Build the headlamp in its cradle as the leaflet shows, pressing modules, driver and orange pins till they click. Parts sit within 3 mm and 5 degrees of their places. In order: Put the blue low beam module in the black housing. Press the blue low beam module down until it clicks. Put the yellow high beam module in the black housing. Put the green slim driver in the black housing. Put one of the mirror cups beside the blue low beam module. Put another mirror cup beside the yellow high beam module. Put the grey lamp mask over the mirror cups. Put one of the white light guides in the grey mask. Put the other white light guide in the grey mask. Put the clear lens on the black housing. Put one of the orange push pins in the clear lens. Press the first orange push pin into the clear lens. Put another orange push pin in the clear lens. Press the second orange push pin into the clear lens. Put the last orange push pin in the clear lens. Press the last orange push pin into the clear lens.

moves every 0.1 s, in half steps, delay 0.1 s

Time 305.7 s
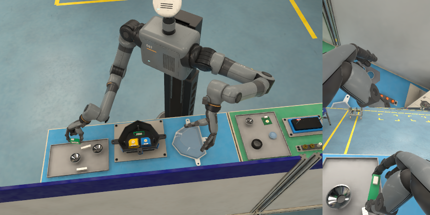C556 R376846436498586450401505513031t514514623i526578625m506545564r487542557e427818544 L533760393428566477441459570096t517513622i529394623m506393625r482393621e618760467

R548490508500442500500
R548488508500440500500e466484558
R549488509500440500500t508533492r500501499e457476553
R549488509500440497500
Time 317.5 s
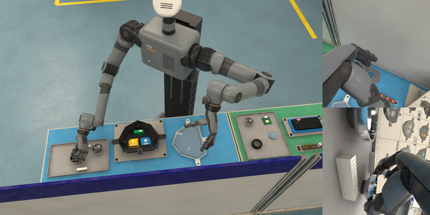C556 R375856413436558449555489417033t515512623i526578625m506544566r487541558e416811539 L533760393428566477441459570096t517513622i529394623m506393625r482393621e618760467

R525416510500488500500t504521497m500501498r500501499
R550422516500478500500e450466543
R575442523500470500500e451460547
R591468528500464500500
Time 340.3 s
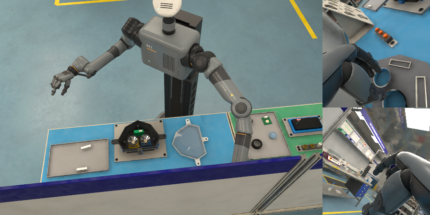C556 R350805487454562436464421449043t517505624i527587625m506544575r487540567e440808594 L542851362497600500600503498035t517479624i526428625m506428624r487460567e589770434

L500504500
hold
hold
L500514497
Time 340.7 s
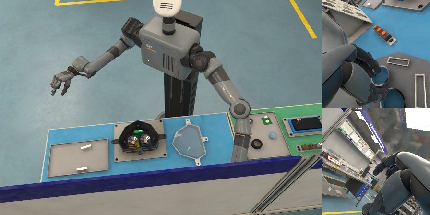C556 R350805487454562436464421450043t517505624i527587625m506544575r487540567e440808594 L542852362497600500600503498035t517479624i526428625m506428624r487460567e589770434

L499528496
L497536497
L499534496
L499532499
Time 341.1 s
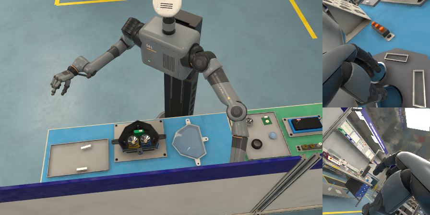C556 R350805486454562436464421449043t517505624i527587625m506544575r487540567e440808594 L542859361497600500600503498035t517479624i526428625m506428624r487460567e584776433

L500528500
L500516500
L500504500
hold
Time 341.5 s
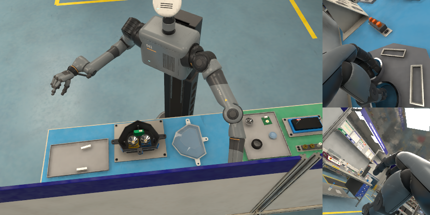C556 R350805487454562436464421450043t517505624i527587625m506544575r487540567e440808594 L542863361497600500600503498035t517479624i526428625m506428624r487460567e582778433

Lt499497500i500503500m500502500
Lt500492500i499508500m500508500
Lt500488500i499512500m500512500
Lt500488500i499511500m500512500
Lt500498499i500501499m500499499r500500499
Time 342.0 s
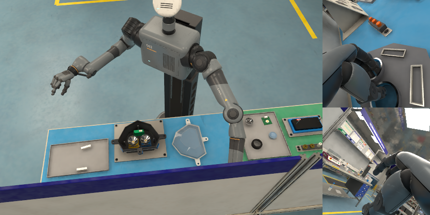C556 R350805487454562436464421450043t517505624i527587625m506544575r487540567e440808594 L542863361497600500600503498021t517473624i525435625m506436625r487460567e582778433

Lt501487495i500504497m500502497r500500497
Lt503475490i499510495m500507495
Lt503471488i499514495m500512494r500500497
Lt503473490r500500497
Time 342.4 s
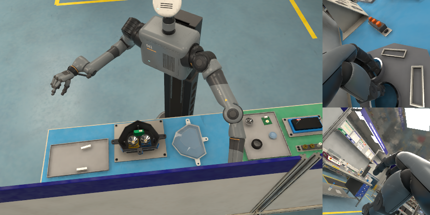C556 R350805487454562436464421450043t517505624i527587625m506544575r487540567e440808594 L543863361497600500600503498018t517470623i525436624m506435624r487460564e582778433

Lt503472489i499516495m500514494r500500497
Lm500514495r500500497
Lt504472489r500500497
hold
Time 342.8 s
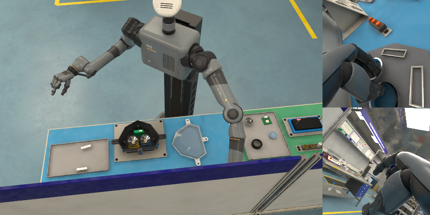C556 R350805487454562436464421450043t517505624i527587625m506544575r487540567e440808594 L542863361497600500600503498017t516470623i525436624m506436624r487460561e582778433

L500498500r500499497
L500482500
L499458501
L493432507r500499499
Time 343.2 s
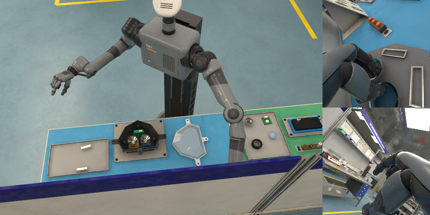C556 R350805486454562436464421449043t517505624i527587625m506544575r487540567e440808594 L542860361497600500600503498017t516470623i525436624m506436624r487459558e585775433

L485416516500498500500
L466420534
L448436550500498500500
L438460562
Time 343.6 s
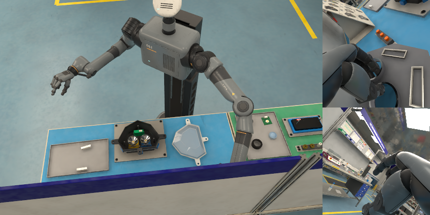C556 R350805487454562436464421450043t517505624i527587625m506544575r487540567e440808594 L537844366497600499600502499017t516470623i525436624m506436624r487458557e595762436

L432478568501498501500
L427488572501496501500
L427490572
L429490570
